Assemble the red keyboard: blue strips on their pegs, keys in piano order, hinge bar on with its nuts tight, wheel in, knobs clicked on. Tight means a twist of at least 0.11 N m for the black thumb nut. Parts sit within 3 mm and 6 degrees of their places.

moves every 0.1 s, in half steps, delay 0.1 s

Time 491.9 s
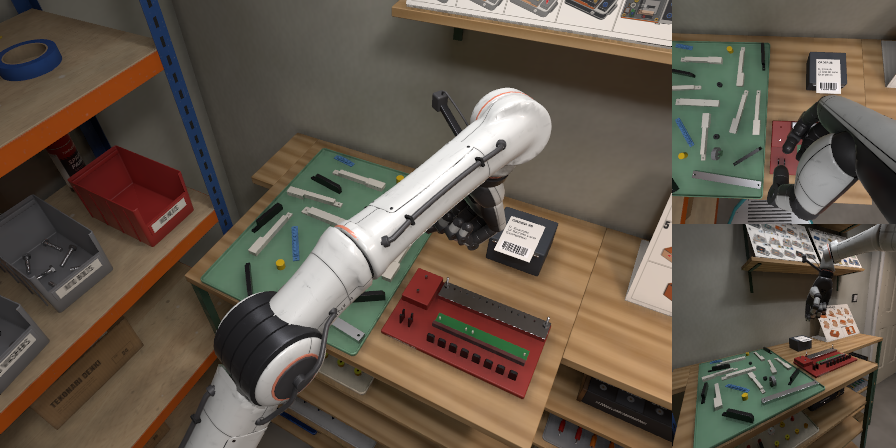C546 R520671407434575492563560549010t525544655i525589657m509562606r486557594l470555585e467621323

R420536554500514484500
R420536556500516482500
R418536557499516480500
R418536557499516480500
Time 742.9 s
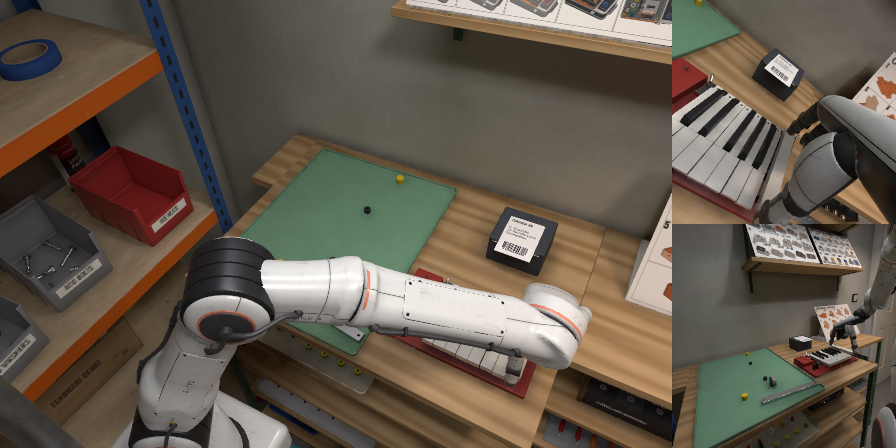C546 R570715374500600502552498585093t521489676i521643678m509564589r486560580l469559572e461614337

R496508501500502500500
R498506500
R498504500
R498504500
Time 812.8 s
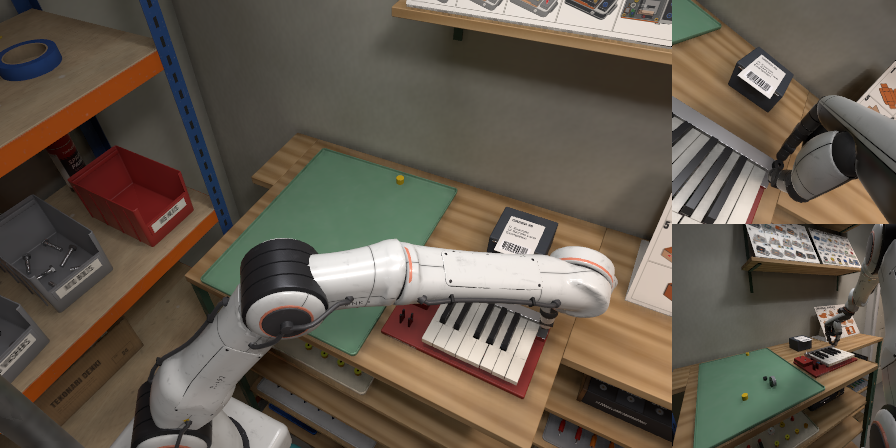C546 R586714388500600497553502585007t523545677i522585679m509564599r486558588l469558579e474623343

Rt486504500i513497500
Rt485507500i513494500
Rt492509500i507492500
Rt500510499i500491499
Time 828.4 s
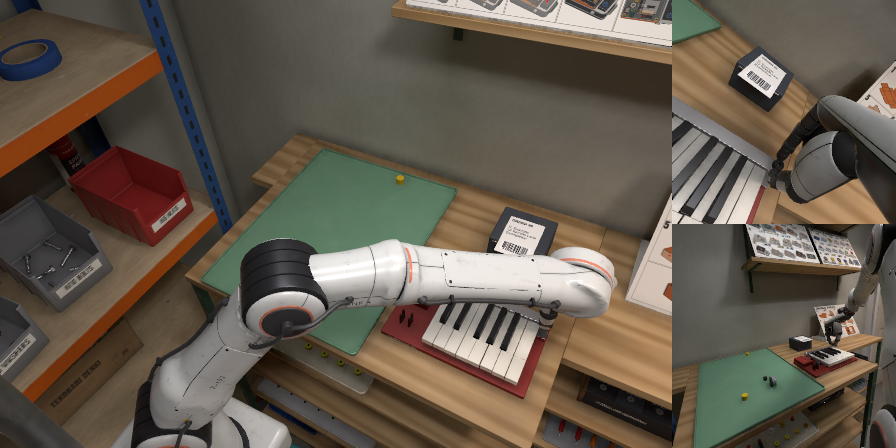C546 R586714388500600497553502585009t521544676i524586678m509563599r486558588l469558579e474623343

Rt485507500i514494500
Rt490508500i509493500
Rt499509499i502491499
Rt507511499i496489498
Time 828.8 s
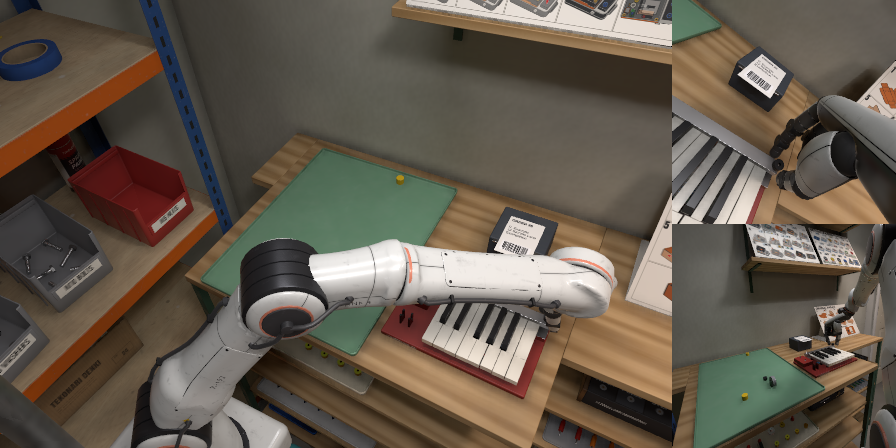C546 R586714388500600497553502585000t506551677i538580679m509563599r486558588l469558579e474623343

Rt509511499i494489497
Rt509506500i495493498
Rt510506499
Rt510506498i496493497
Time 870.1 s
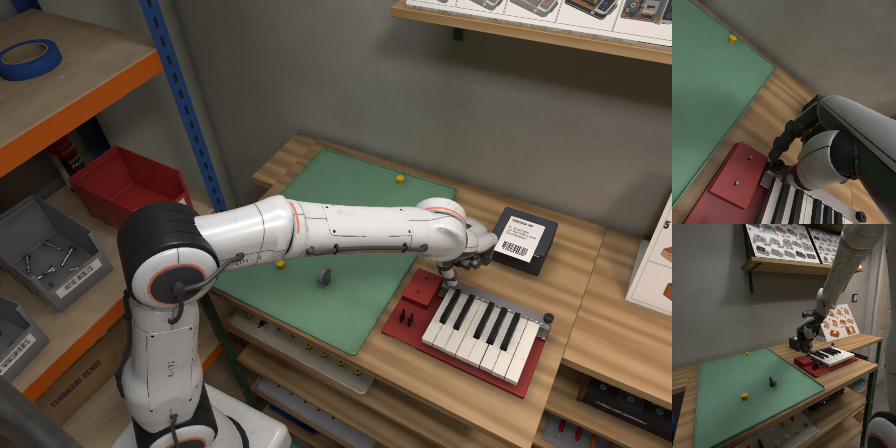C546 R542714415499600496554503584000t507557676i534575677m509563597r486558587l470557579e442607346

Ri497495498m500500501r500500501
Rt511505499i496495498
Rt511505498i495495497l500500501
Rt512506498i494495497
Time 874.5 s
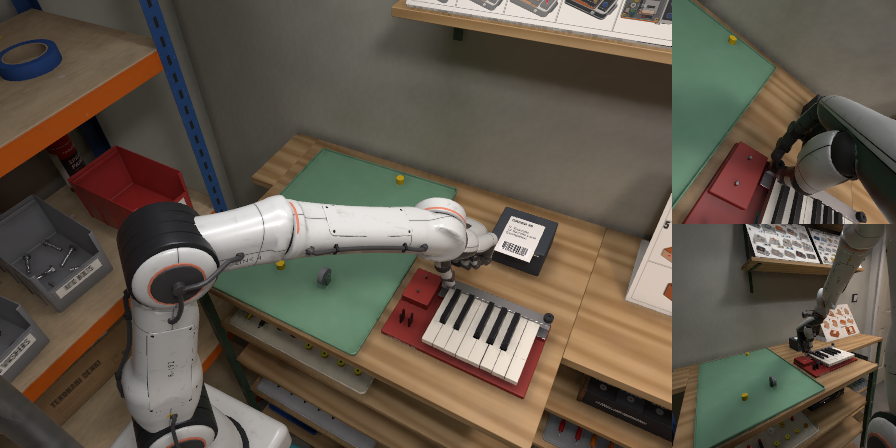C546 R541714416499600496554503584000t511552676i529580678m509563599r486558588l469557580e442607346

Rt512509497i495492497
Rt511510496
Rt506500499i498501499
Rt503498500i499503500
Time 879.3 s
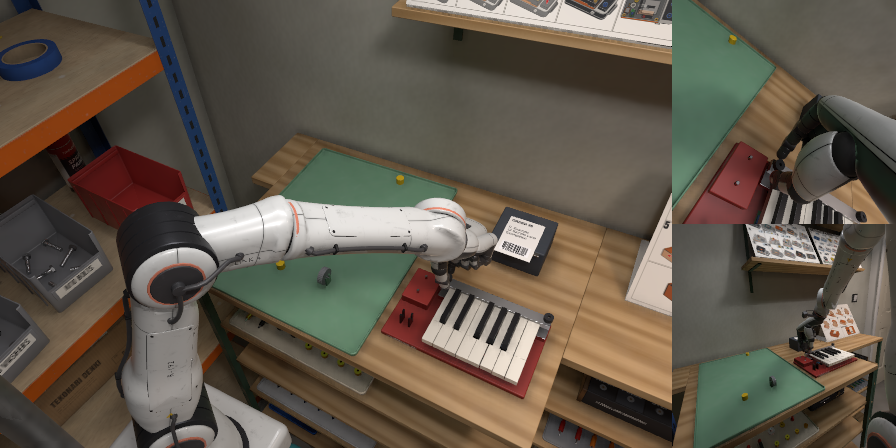C546 R541714416499600496554503584006t512547677i530585678m509563599r486558588l469557580e442607346

Rt492509499i507492499
Rt501510499i500492499
Rt508510499i495490498
Rt510510499i494490497
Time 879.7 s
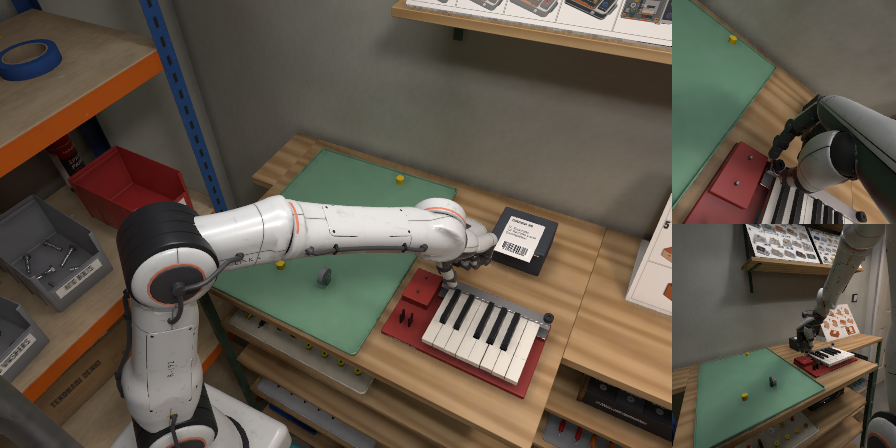C546 R541714416499600496554503584000t505556676i536576677m509563599r486558588l469557580e442607346

Rt510505500i496495498
hold
Rt511505499i496495498
Rt511505498i495495497
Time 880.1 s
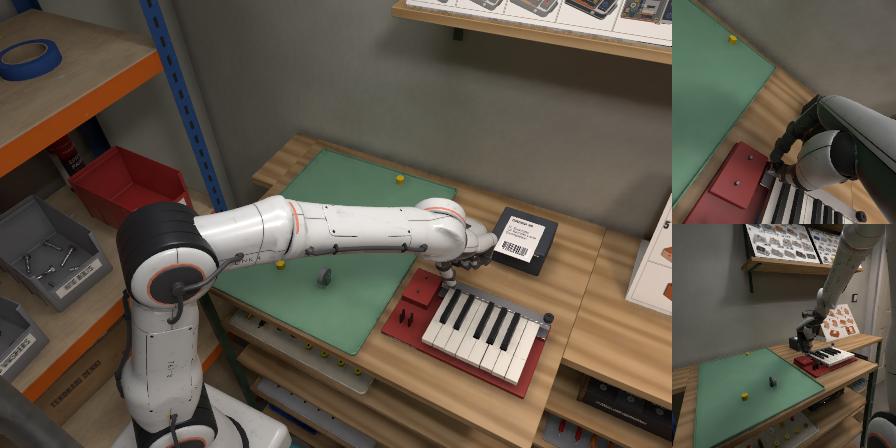C546 R541713415499600496554503584000t508555677i533577678m509563599r486558588l469557580e442607346

Rt512506498i494495497
Rt513507497i495493496
Rt513509497i496492497
Rt512510497i497491497
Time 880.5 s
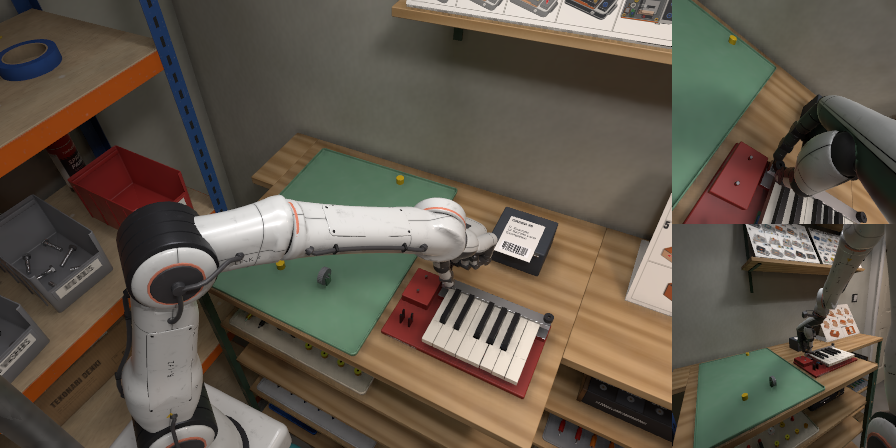C546 R541714416499600496554503584001t515550677i526582678m509563599r486558588l469557580e442607346

hold
Rt503498500i498502500
Rt501495499i499505499
Rt499495499i500504499
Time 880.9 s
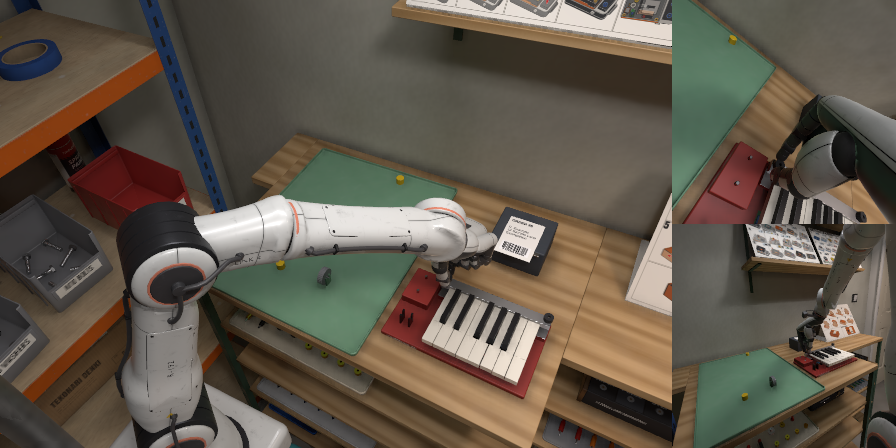C546 R541714416499600496554503584003t520549677i522584678m509563599r486558588l469557580e442607346

Rt494498500i506502500
Rt488503500i512497500
Rt485508500i514493500
Rt489510500i509491500
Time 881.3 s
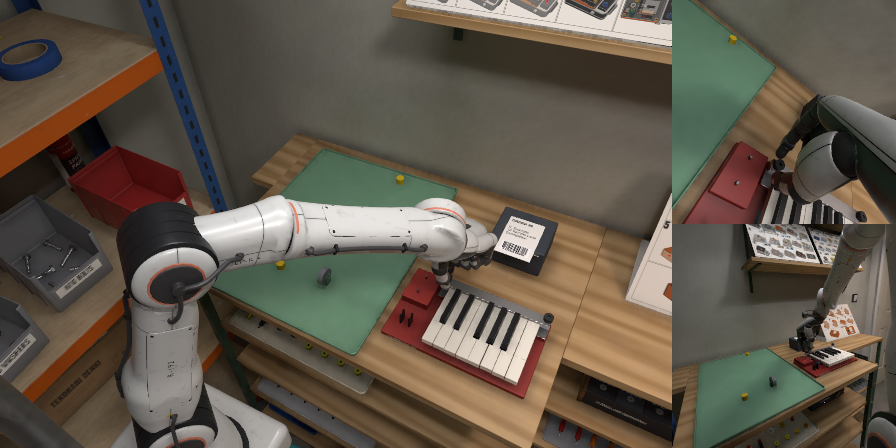C546 R541714415499600496554503584006t511547676i531585678m509563599r486558588l469557580e442607346

Rt497509500i502492500
Rt506510499i496490498
Rt510510499i494490497
Rt511506500i496494498
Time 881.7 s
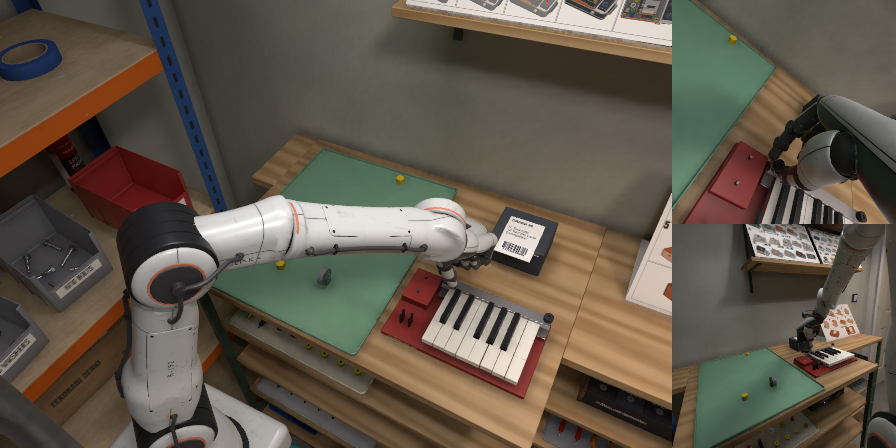C546 R541714415499600496554503584000t506557676i535576678m509563599r486558588l469557580e442607346

Rt510505499i497495498
Rt511505499i497495498
Rt511505498i495495497
Rt512506498i495494497
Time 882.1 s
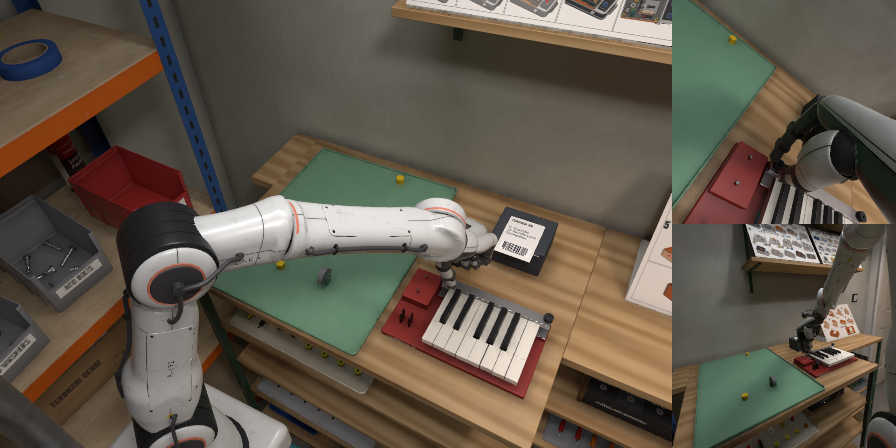C546 R541714416499600496554503584000t509554677i533577678m509563599r486558588l469557580e442607346

Rt512507497i494493496
Rt512509497i495492497
Rt511511496i496491496
hold
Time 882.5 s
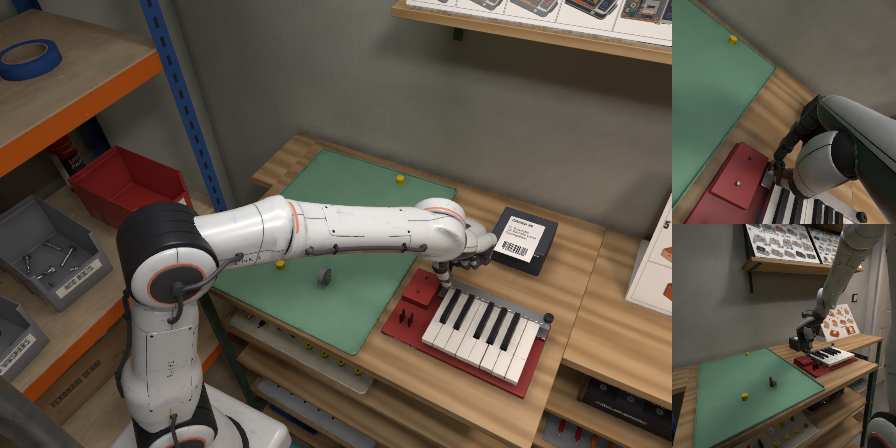C546 R541714416499600496554503584002t517549677i525582678m509563599r486558588l469557580e442607346

Rt502500499i498501499
Rt500496500i499504500
R498498500t499495500i499505500
Rt495497500i503503500
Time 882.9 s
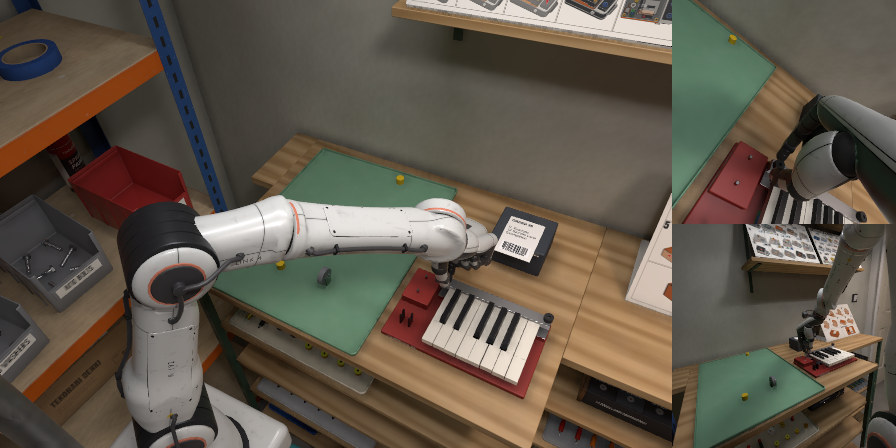C546 R541714416499600496554503584005t521547676i522585678m509563599r486558588l469557580e442607346

Rt489501500i509499500
Rt485507500i513494500
Rt487509500i512492500
Rt495509499i506492499
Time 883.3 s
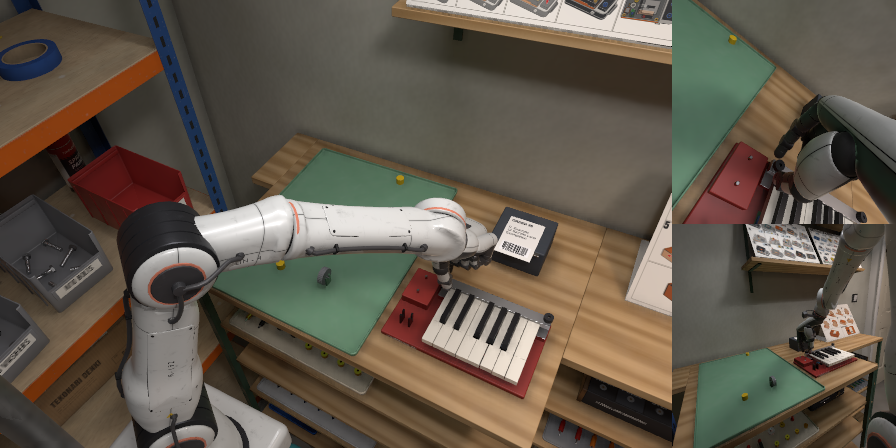C546 R541714416499600496554503584003t507549677i534583678m509563599r486558588l469557580e442607346

Rt503510499i499491498
Rt509510499i495490498
Rt511506500i495493498
hold
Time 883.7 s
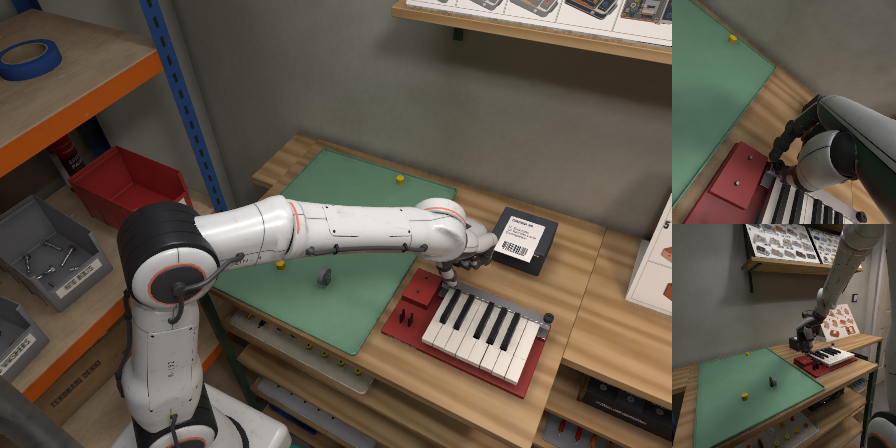C546 R541714416499600496554503584000t507557676i535575677m509563599r486558588l469557580e442607346

Rt510505499i497495498
Rt510506499i496495498
R498500498t511506498i495495497
Rt512507498i494495497
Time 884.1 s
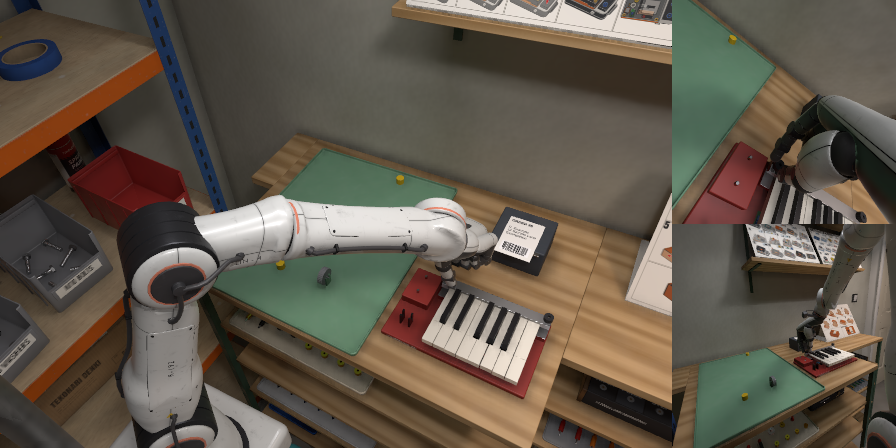C546 R541714416499600496554503584000t509554677i532577678m509563599r486558588l469557580e442607346

Rt513508497i494494497
Rt513509497
Rt512510497i498491497
Rt506499500i498501500
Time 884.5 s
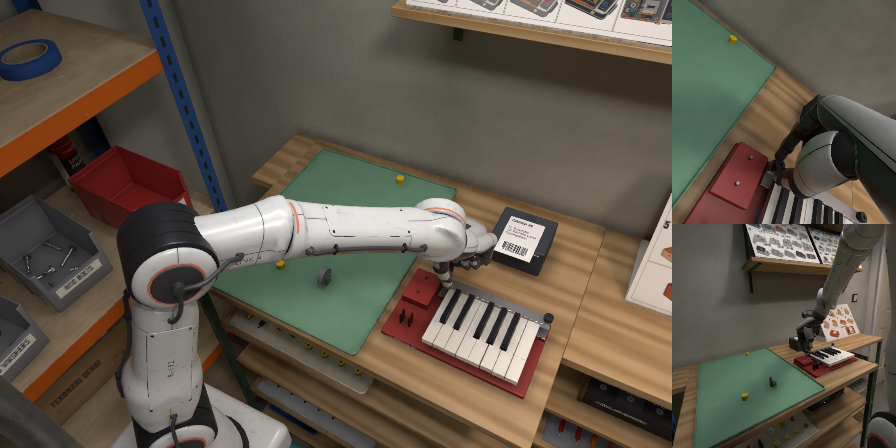C546 R541714416500600496554503584001t518550677i524582678m509563599r486558588l469557580e442607346

Rt503497499i498503499
Rt501495499i498505499
Rt498497499i501503499
Rt492499500i507501500
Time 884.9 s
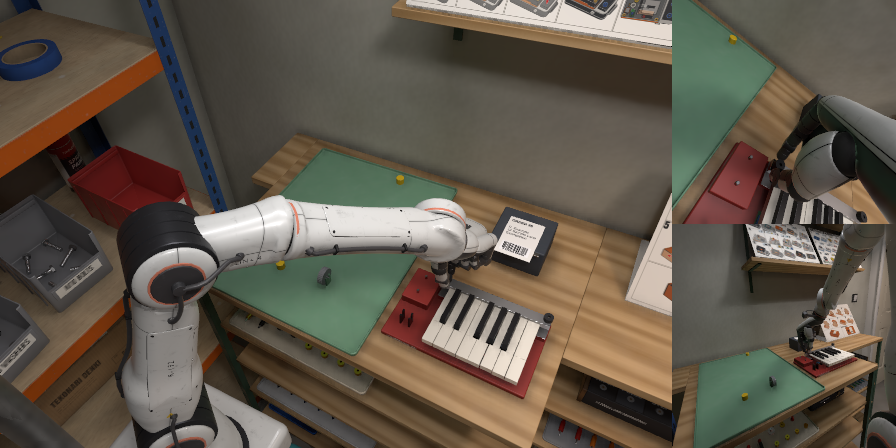C546 R541714415499600496554503584007t520546676i522586677m509563599r486558588l469557580e442607346

Rt487505500i513496500
Rt486509500i514492500
Rt491509500i508492500
Rt500509500i501492499
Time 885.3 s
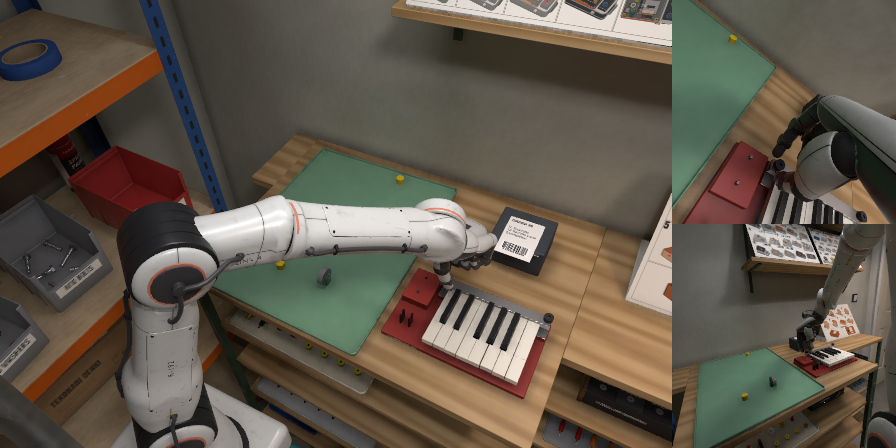C546 R541714415499600496554503584000t506551676i537581678m509563599r486558588l469557580e442607346

Rt507510499i495490498
Rt510510499i494489497
Rt510506500i496494499
Rt510505499i497495498
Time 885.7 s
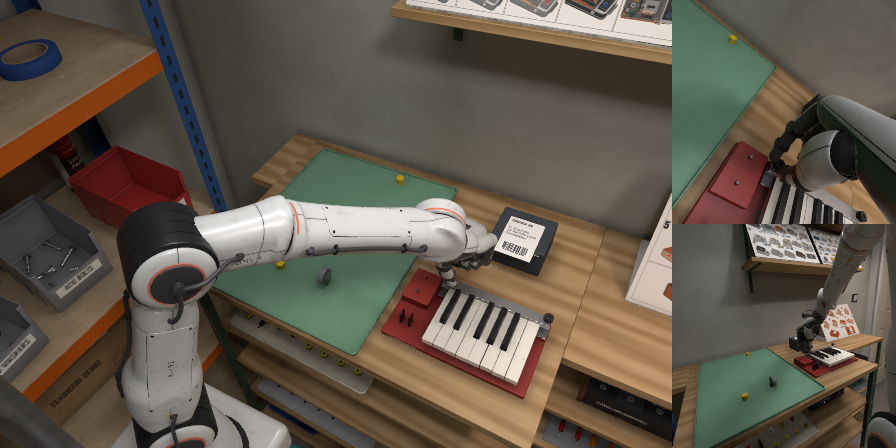C546 R541714415499600496554503584000t507556676i534576678m509563599r486558588l469557580e442607346

Rt510505499i496495498
Rt511505498i495495497
Rt512506498i495494497
Rt513507497i495494496
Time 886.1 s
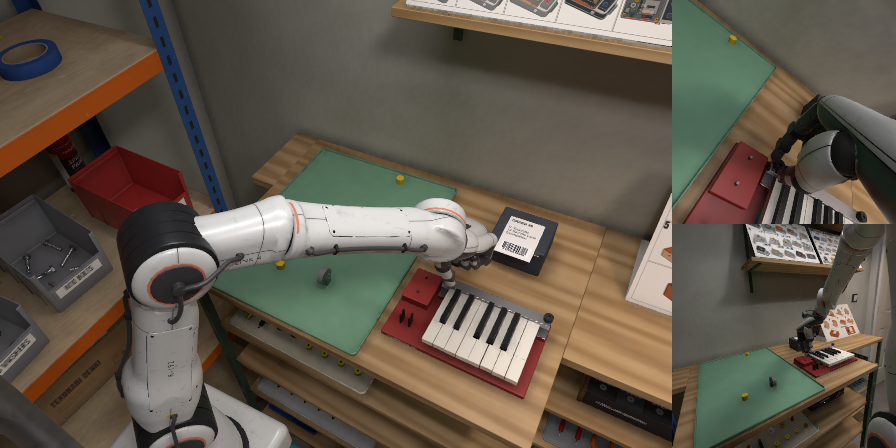C546 R541714416499600496554503584000t509553676i530579678m509563599r486558588l469557580e442607346

Rt513509497i495492496
hold
Rt509511497i498490497
Rt502499499i498502500
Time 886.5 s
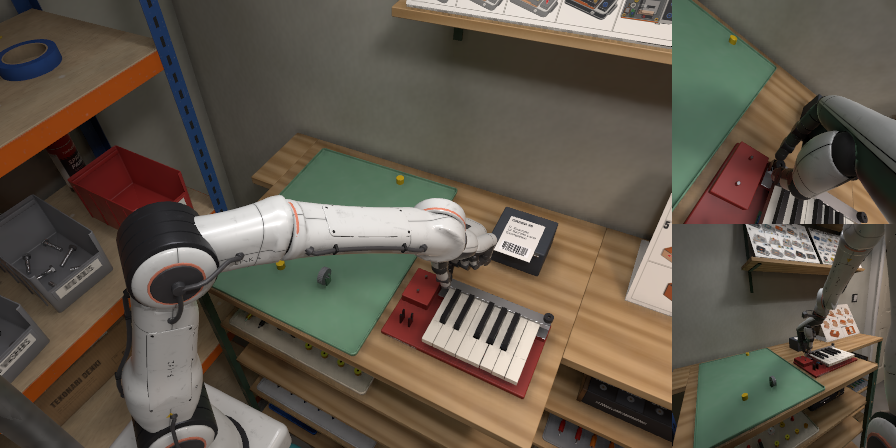C546 R541714416499600496554503584002t520549677i524582678m509563599r486558588l469557580e442607346

Rt500496499i499504500
Ri500504500
Rt494498500i505502500
Rt488502500i510498500
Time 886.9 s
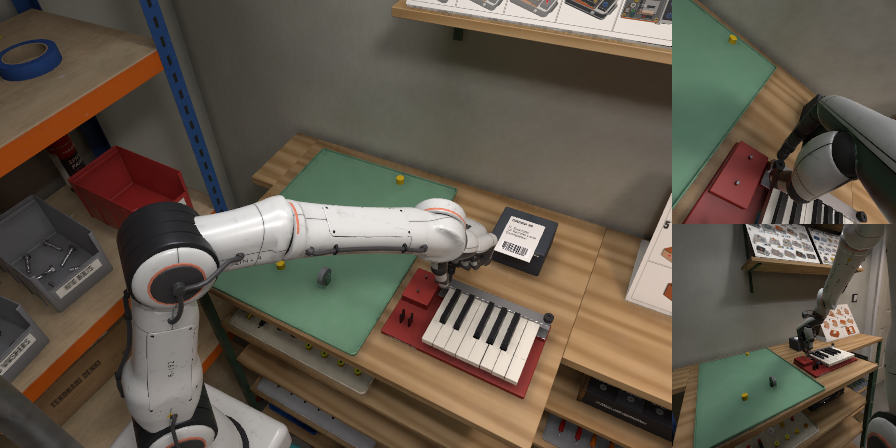C546 R541714415499600496554503584007t521546676i523586678m509563599r486558588l469557580e442607346

Rt484507500i513494500
Rt488509500i511492500
Rt496509500i504492499
Rt505510500i498491498
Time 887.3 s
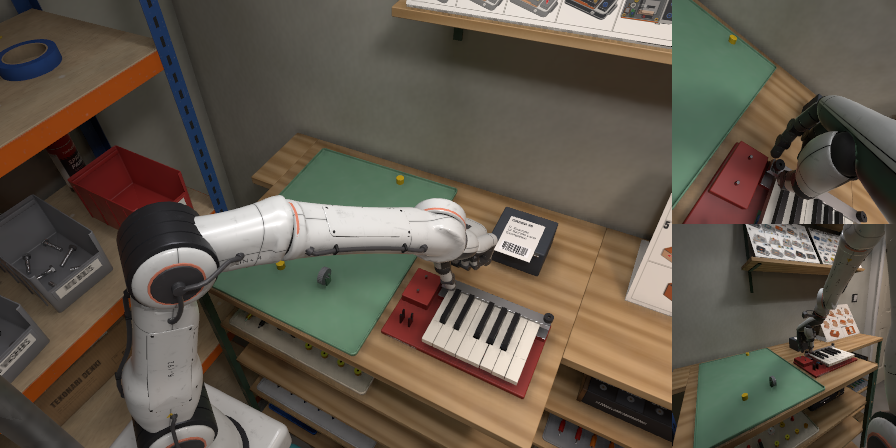C546 R541714415499600496554503584000t504552676i537580678m509563599r486558588l469557580e442607346

Rt510510499i494489497
Rt510506499i495493498
Rt509505499i496495498
Rt510505499
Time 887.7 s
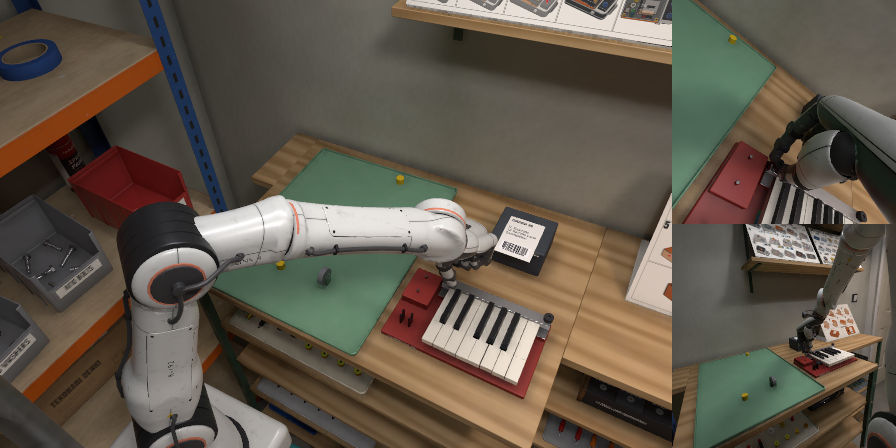C546 R541714415499600496554503584000t507556676i534576678m509563599r486558588l469557580e442607346

Rt511505498i496495497
Rt511506498i495495497
Rt512507498i494494497
Rt512508498i495493497
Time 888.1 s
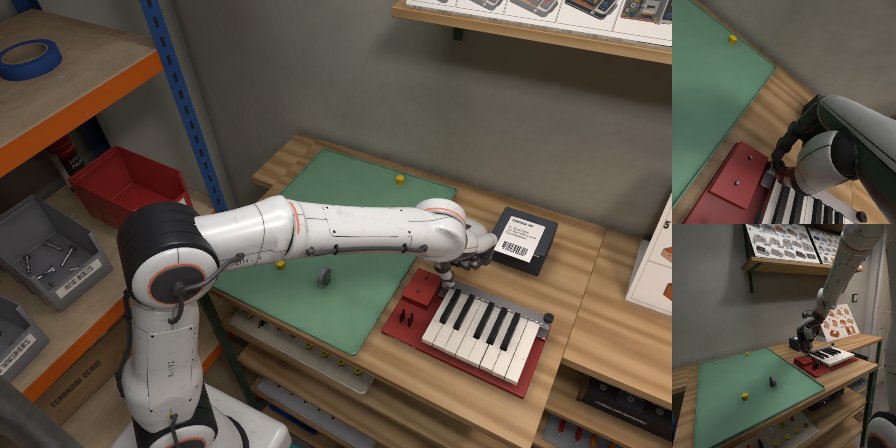C546 R541714416499600496554503584000t511552676i529580678m509563599r486558588l469557580e442607346

Rt512509497i496492497
Rt511511496
Rt505499500i498501500
Rt502497500i499503500
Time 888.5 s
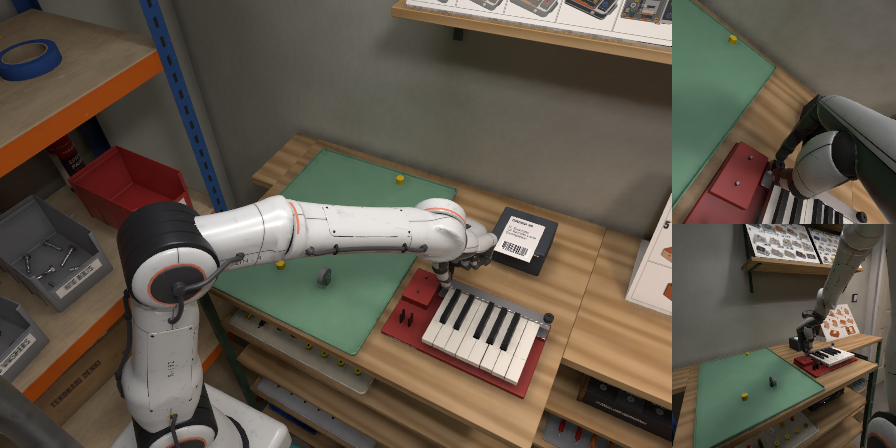C546 R541714416499600496554503584002t519550677i523582678m509563599r486558588l469557580e442607346

Rt501495500i499505500
Rt497497499i502503499
Rt491500500i508500500
Rt486505500i513495500
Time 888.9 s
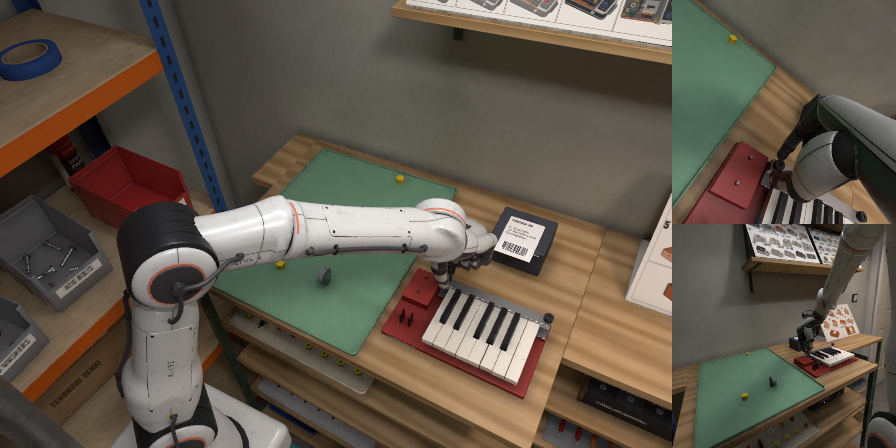C546 R541714415499600496554503584008t519545676i524586678m509563599r486558588l469557580e442607346

Rt486509500i513492500
Rt493509499i507492499
Rt501510499i499491498
Rt508510499i495490498
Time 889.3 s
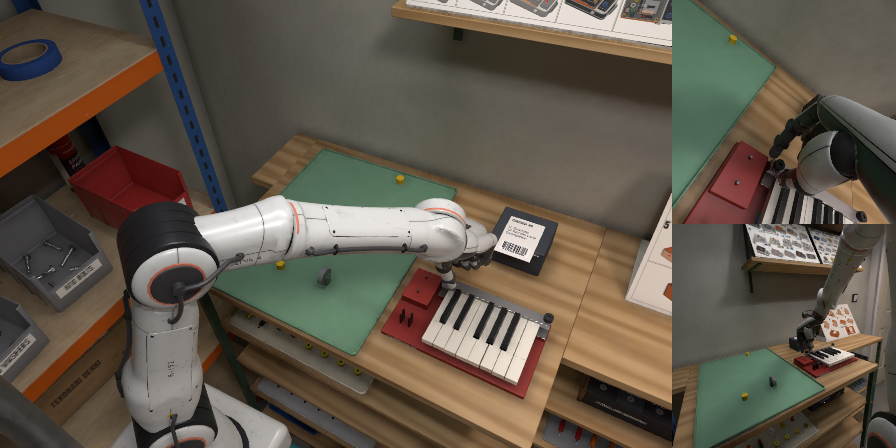C546 R541714415499600496554503584000t504554676i538578678m509563599r486558588l469557580e442607346

Rt509510499i494490497
Rt510505500i496494499
Ri497495498
Rt511505499i496495497
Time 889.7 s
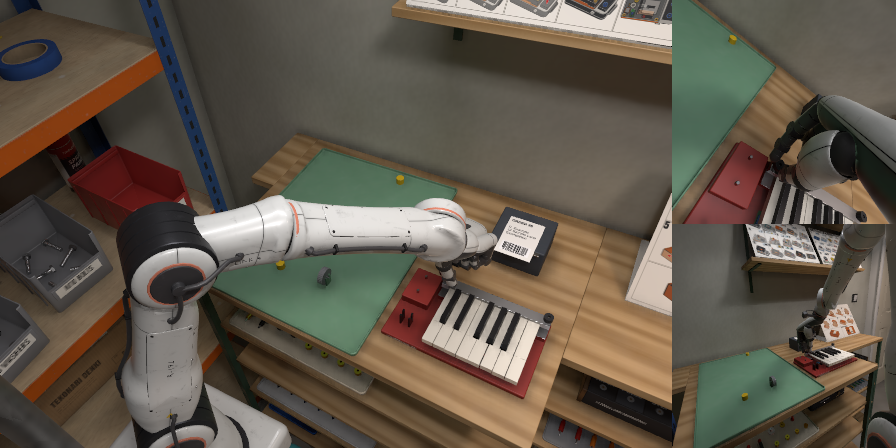C546 R541714416500600496554503584000t507556677i533576678m509563599r486558588l469557580e442607346

Rt512505498i496495497
Rt513506498i495494497
Rt513507497i495493497
Rt512509497i494492497
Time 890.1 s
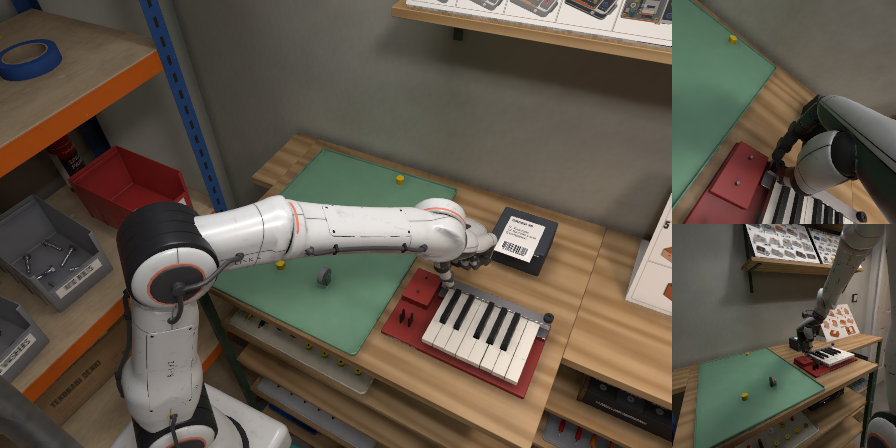C546 R541714416499600496554503584000t512552677i529580678m509563599r486558588l469557580e442607346

R500500498t511511496
hold
Rt501499499i499502499
Rt499496499i499505499
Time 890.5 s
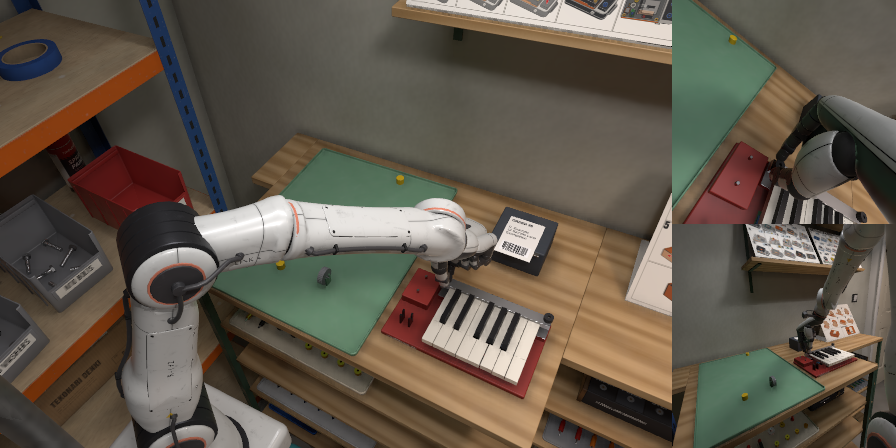C546 R541714416500600496554503584003t522549677i522583678m509563599r486558588l469557580e442607346

Rt497496500i501505500
Rt493498500i506502500
Rt487503500i511497500
Rt485508500i513493500
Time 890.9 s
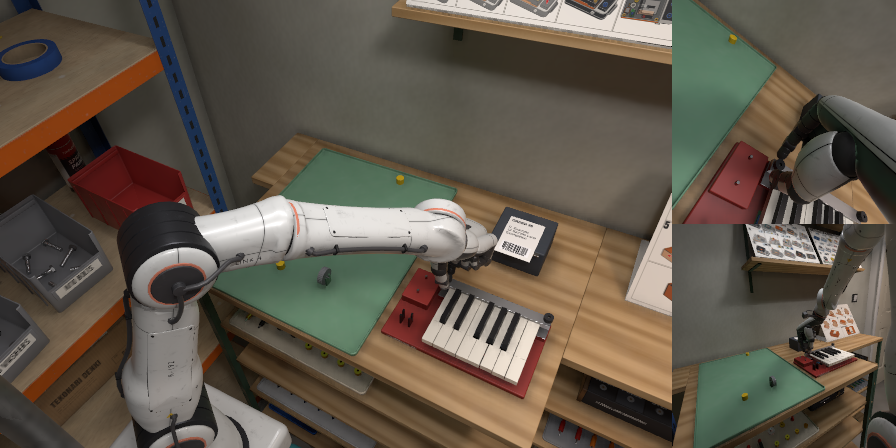C546 R541714415499600496554503584007t514546676i528586678m509563599r486558588l469557580e442607346

Rt489509500i509492500
Rt498509500i503492499
Rt506510499i497490498
Rt510510499i495489497
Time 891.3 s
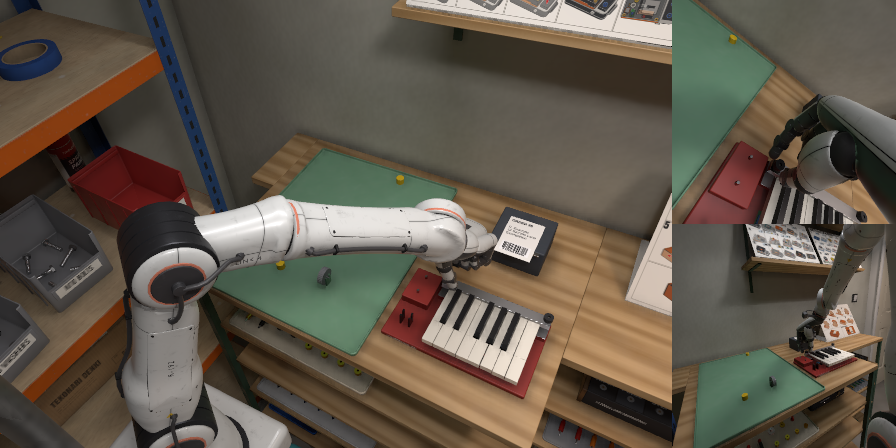C546 R541714415499600496554503584000t505555676i537577677m509563599r486558588l469557580e442607346

Rt510506500i496494499
Ri496495498
Rt510505499
Rt511506498i496495497
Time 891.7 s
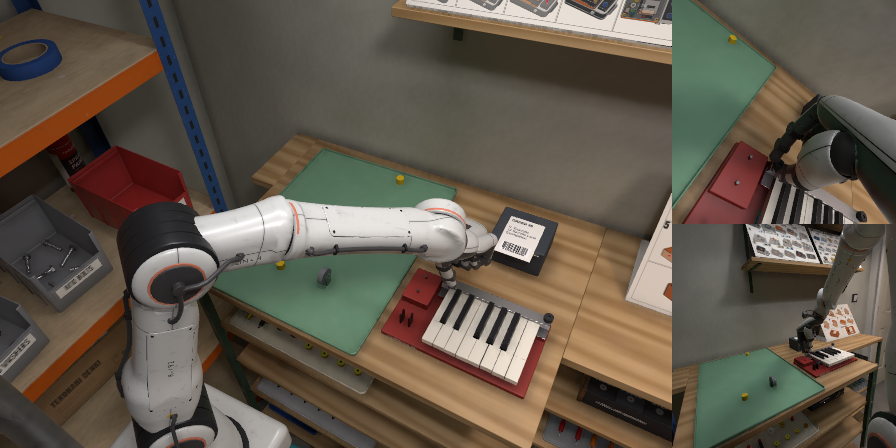C546 R541714415499600496554503584000t508555677i533576678m509563599r486558588l469557580e442607346

Rt512506497i495495496
Rt512507497i494494496
Rt512508497i494493497
Rt512510497
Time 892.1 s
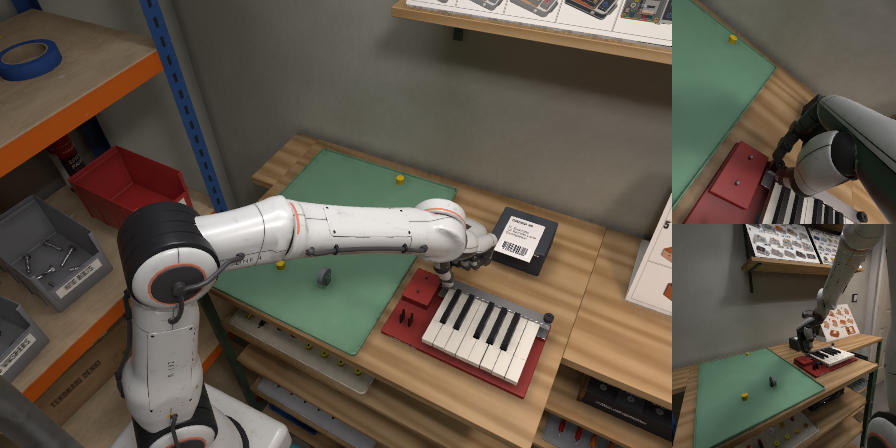C546 R541714416499600496554503584000t514551676i526581678m509563599r486558588l469557580e442607346

Ri498491497
Rt504499500i498501500
Rt502496500i499504500
Rt501495500i499504500
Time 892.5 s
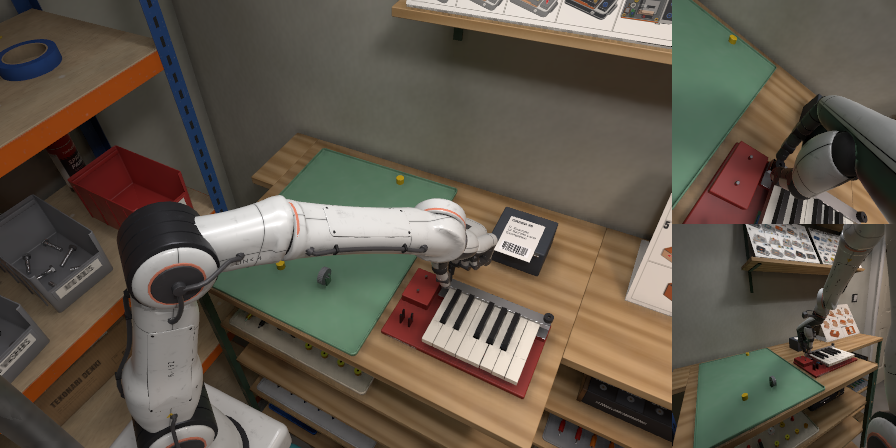C546 R541714416499600496554503584003t520549677i523584678m509563599r486558588l469557580e442607346

Rt496497499i503503499
Rt490501500i509499500
Rt485506500i513495500
Rt487509500i513492500
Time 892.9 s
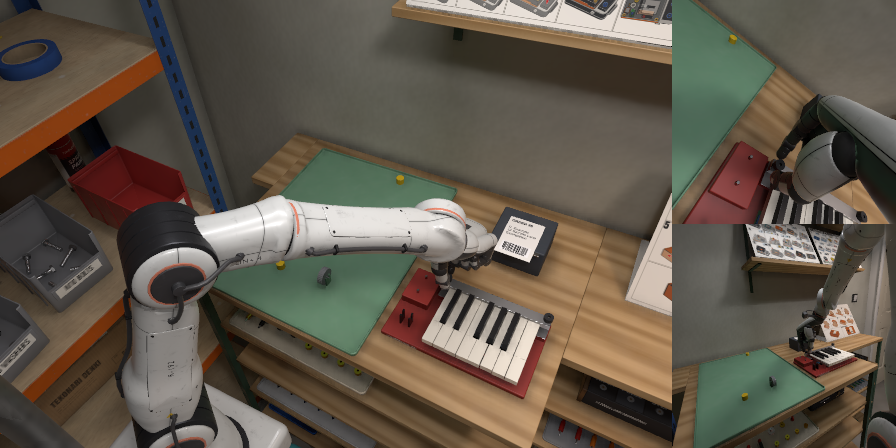C546 R541714415499600496554503584007t513546677i529586678m509563599r486558588l469557580e442607346

Rt494509499i506492499
Rt503510499i499491498
Rt509511499i494489498
Rt511506500i495493498
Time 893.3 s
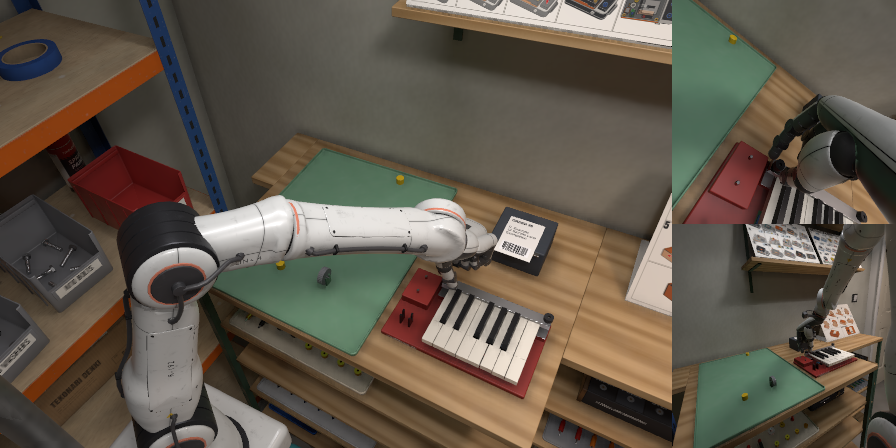C546 R541714415499600496554503584000t506556676i536576677m509563599r486558588l469557580e442607346

hold
Rt510505499i496495497
Rt511505498i496495497
Rt512506498i495495497
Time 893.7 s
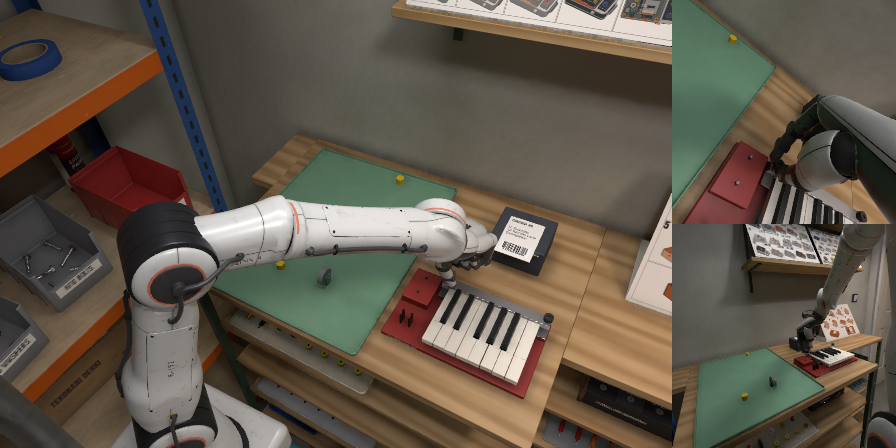C546 R541714416499600496554503584000t508555676i533577678m509563599r486558588l469557580e442607346

Rt512507498i495494497
Rt512508497i494493497
Rt512510497i495492497
hold
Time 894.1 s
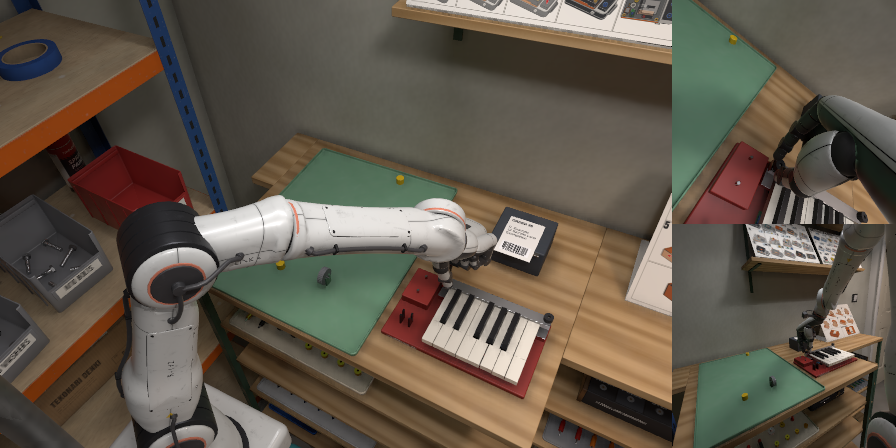C546 R541714416499600496554503584001t516550677i526581678m509563599r486558588l469557580e442607346

Rt503500499i498501500
Rt501498499i499503500
Rt500495499i499505499
Rt498497500i501503500
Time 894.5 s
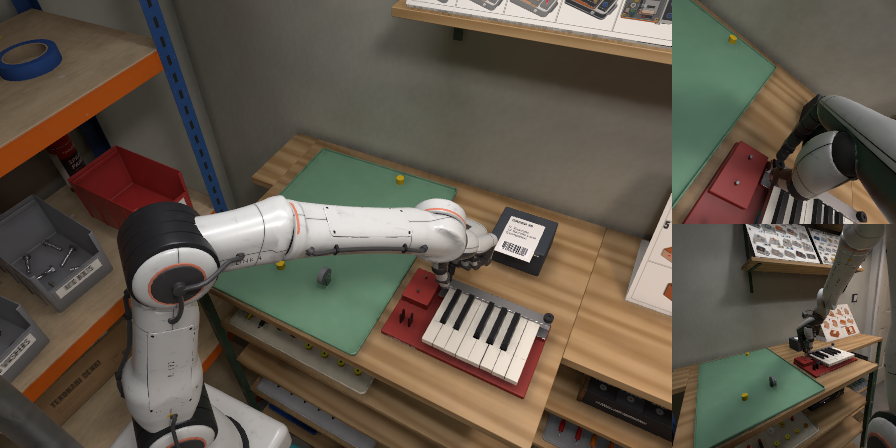C546 R541714416499600496554503584005t520548676i523584678m509563599r486558588l469557580e442607346

Rt492499500i507501500
Rt486505500i512496500
Rt485509500i513492500
Rt491509500i508492500
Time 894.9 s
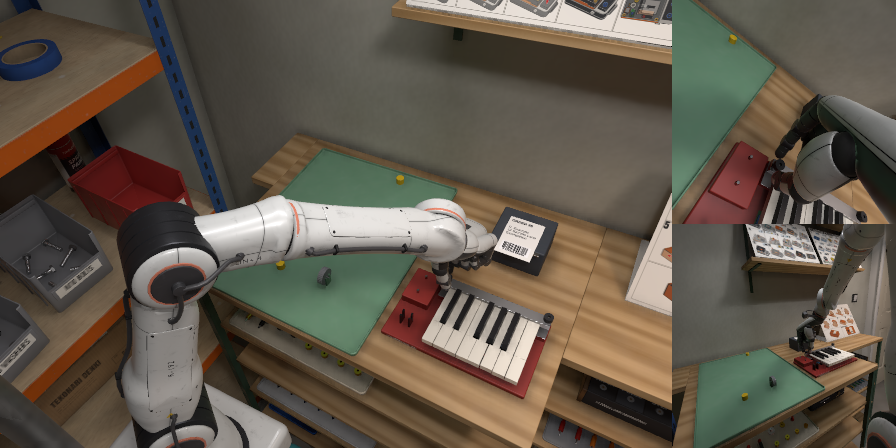C546 R541714415499600496554503584002t507549676i534583678m509563599r486558588l469557580e442607346

Rt500509500i501492499
Rt507510499i496490498
Rt510510499i495489497
Rt510505499i496494498
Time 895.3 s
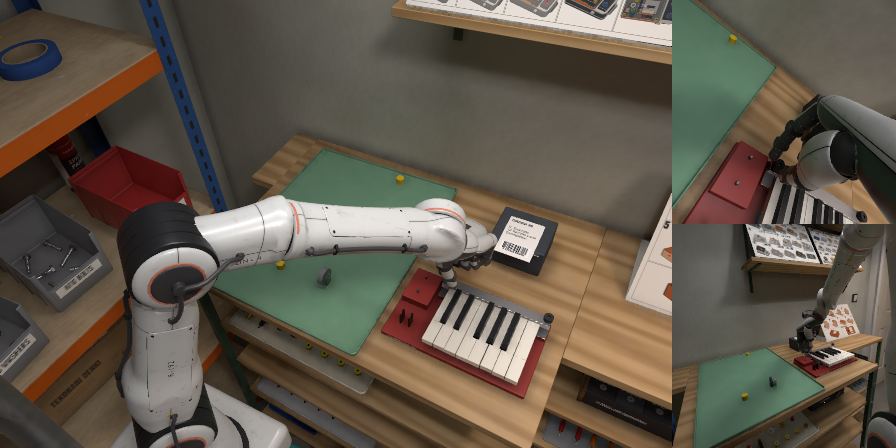C546 R541714415499600496554503584000t506557676i535575677m509563599r486558588l469557580e442607346

hold
Rt510505499i496495498
Rt511506498i495495497
Rt512506498i495495497
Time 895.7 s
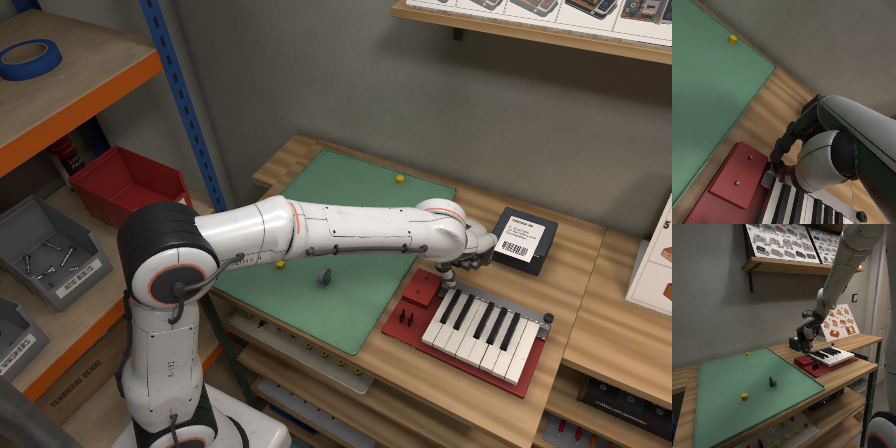C546 R541714416499600496554503584000t508555677i532577678m509563599r486558588l469557580e442607346

Rt513507497i495494496
Rt513508497i495492496
hold
Rt510511497i498490497
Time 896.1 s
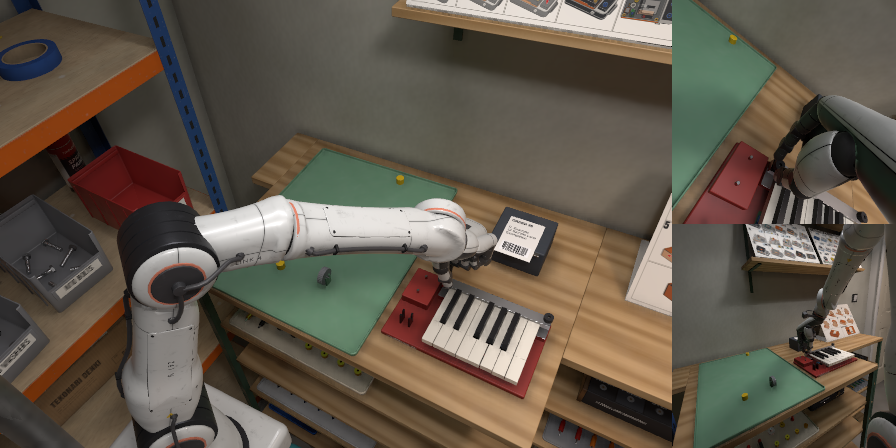C546 R541714416499600496554503584001t516550676i525582678m509563599r486558588l469557580e442607346

Rt503499500i498502500
Rt502496500i499504500
Rt499496500i499504500
Rt494498500i504502500
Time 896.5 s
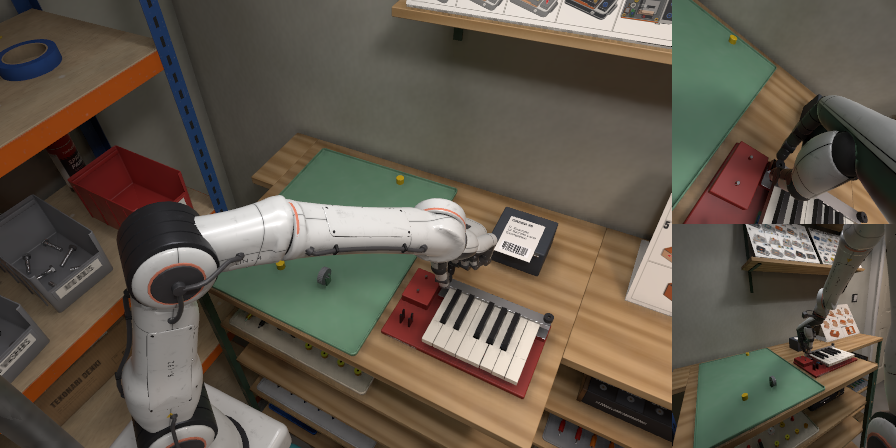C546 R541714416499600496554503584006t521547677i522585678m509563599r486558588l469557580e442607346

Rt488502500i510498500
Rt485507500i514494500
Rt488509500i512492500
Rt496509499i504492499
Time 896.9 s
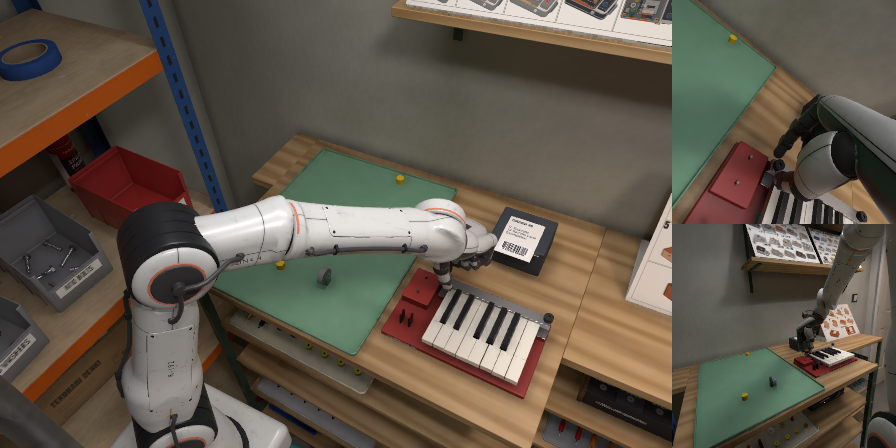C546 R541714415499600496554503584002t507549677i535583678m509563599r486558588l469557580e442607346

Rt505510499i497491498
Rt510510498i494489497
Rt511506500i496493498
Ri496494498
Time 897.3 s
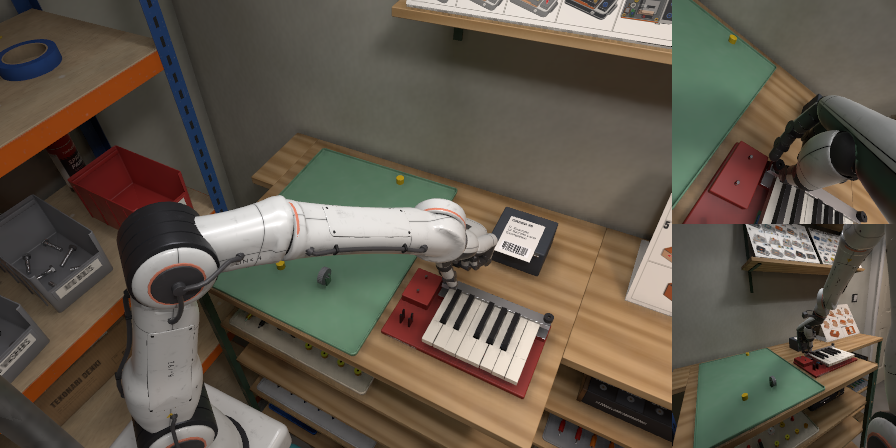C546 R541714415499600496554503584000t506556676i535576678m509563599r486558588l469557580e442607346

Rt510505499i496495497
Rt511506498i495495497
Rt512507498i495494497
Rt512508497i495493497
